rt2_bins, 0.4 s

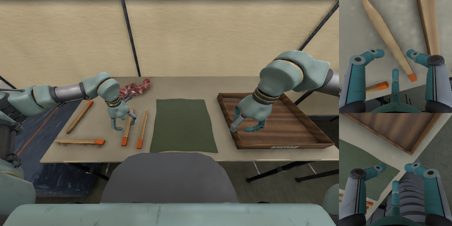R 357 -285 142, 0 0 -100, -100 0 0, 47, tips 0 -32 147, 27 16 146, -27 16 146. L 446 234 35, 0 0 -100, 4 -100 0, 58, tips 0 37 147, 32 -18 147, -32 -18 147. Base. Head 0 50. Camera 102 0 528, 64 0 -77, 0 -100 0

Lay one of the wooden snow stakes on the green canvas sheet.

0 128 128 128 128 128 128 169 128 128 128 128 128 128 128 128 128 128 128 125 128 128 128 152 128 128 128 128 128 128 128 128 128 128 128 128 128 128
